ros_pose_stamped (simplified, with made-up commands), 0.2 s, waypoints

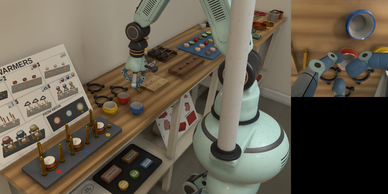R 376 30 95, -1 1 -100, 50 87 1, 9, tips 0 0 147, 16 9 108, -16 9 108. Base. Camera -229 873 737, 45 -70 -55, -81 -58 6
pose: {position: {x: 0.3763, y: 0.0300, z: 0.0945}, orientation: {x: -0.258, y: -0.966, z: -0.004, w: 0.004}}
gripper: {position: 0.0091}
thumb: {thumb_x: 0.0000, thumb_y: 0.0000, thumb_z: 0.1467}
index: {index_x: 0.0164, index_y: 0.0094, index_z: 0.1082}
middle: {middle_x: -0.0163, middle_y: 0.0093, middle_z: 0.1083}
base: {forward: 0.0000, left: 0.0000, turn_left: 0.000}

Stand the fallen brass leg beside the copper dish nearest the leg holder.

pose: {position: {x: 0.4075, y: 0.0032, z: 0.0945}, orientation: {x: -0.392, y: -0.920, z: -0.001, w: 0.002}}
gripper: {position: 0.0095}
thumb: {thumb_x: 0.0000, thumb_y: 0.0000, thumb_z: 0.1474}
index: {index_x: 0.0165, index_y: 0.0094, index_z: 0.1081}
middle: {middle_x: -0.0160, middle_y: 0.0091, middle_z: 0.1089}
base: {forward: 0.0003, left: 0.0004, turn_left: 0.000}
